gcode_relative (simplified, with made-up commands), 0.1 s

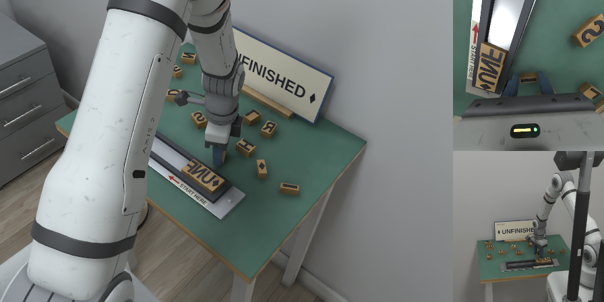R 517 182 24, 1 0 -100, 86 51 1, 39. Camera 36 -217 745, 52 41 -75, 66 -75 5

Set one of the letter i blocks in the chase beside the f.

G91 G1 X-0.9 Y0.5 Z8.3 A0.0 B0.0 C-0.3 S29.8
